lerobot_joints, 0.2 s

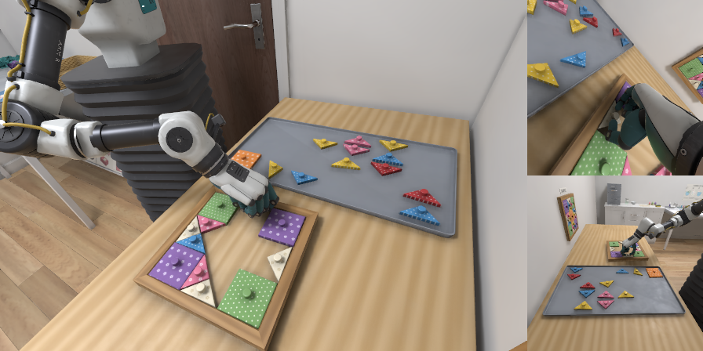R joints -16 47 112 25 -54 31, 394 -422 21, 0 0 -100, 99 -16 0, 11, tips 17 28 107, 17 65 108, 6 43 72, -10 41 64, -22 39 58. Torso joints 335. Base. Camera 509 -783 440, -17 74 -65, 98 13 -11
{"j1.pos": -16.3, "j2.pos": 46.6, "j3.pos": 111.6, "j4.pos": 25.4, "j5.pos": -53.7, "j6.pos": 30.9, "grip.pos": 11, "thumb_x.pos": 17.3, "thumb_y.pos": 28.4, "thumb_z.pos": 106.7, "index_x.pos": 17.4, "index_y.pos": 65.0, "index_z.pos": 108.1, "middle_x.pos": 6.3, "middle_y.pos": 43.0, "middle_z.pos": 72.0, "ring_x.pos": -10.0, "ring_y.pos": 41.0, "ring_z.pos": 63.5, "little_x.pos": -22.0, "little_y.pos": 39.4, "little_z.pos": 57.7, "t1.pos": 334.6, "forward.pos": 0.0, "left.pos": 0.0, "turn_left.pos": 0.0}

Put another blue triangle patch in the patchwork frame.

{"j1.pos": -16.3, "j2.pos": 46.6, "j3.pos": 111.6, "j4.pos": 25.4, "j5.pos": -53.7, "j6.pos": 30.9, "grip.pos": 11, "thumb_x.pos": 17.3, "thumb_y.pos": 28.7, "thumb_z.pos": 106.6, "index_x.pos": 17.2, "index_y.pos": 64.5, "index_z.pos": 108.1, "middle_x.pos": 6.3, "middle_y.pos": 43.0, "middle_z.pos": 73.5, "ring_x.pos": -10.0, "ring_y.pos": 40.8, "ring_z.pos": 66.0, "little_x.pos": -21.0, "little_y.pos": 39.4, "little_z.pos": 59.3, "t1.pos": 334.7, "forward.pos": 0.0, "left.pos": 0.0, "turn_left.pos": 0.0}
